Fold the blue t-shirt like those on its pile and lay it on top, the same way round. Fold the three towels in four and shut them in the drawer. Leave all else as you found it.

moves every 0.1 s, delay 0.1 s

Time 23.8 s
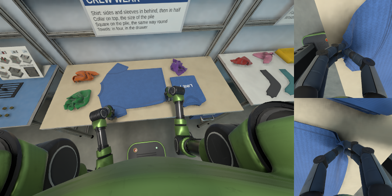C560 R548701363500600500544500410000t500493646i512509646m488508647e555655261 L428701320500600500516500599000t500509645i512498647m488499645e451653220 E494560

R502498478 L503498478
R503497474 L503497473
R503497470 L503497470
R503497468499501500500 L503497470
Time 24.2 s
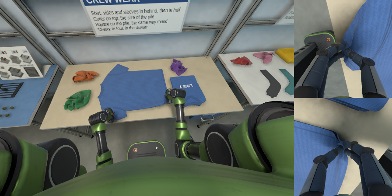C560 R548701357500600500543500410000t500493646i512509646m488508647e555656255 L429701314500600500516500599000t500509645i512498647m488499645e453652215 E494560

R503498467 L502498478
R503498468
R502498477
hold
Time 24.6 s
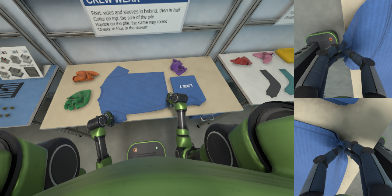C560 R549700346500600500543500410000t500493646i512509646m488508647e554656246 L430700307500600500516500599000t500509645i512498647m488499645e456649208 E494560

hold
R500500498
hold
hold
hold
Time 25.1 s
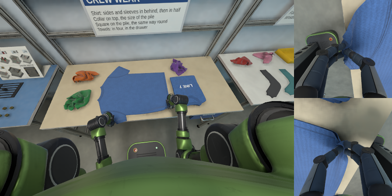C560 R550700344500600499543499410000t500493646i512509646m488508647e554655243 L430700306500600500516500599000t500509645i512498647m488499645e457649208 E494560

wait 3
R500497499 L500493500
R500494500 L500487500
R500491500 L500480502
R500490501 L500478503
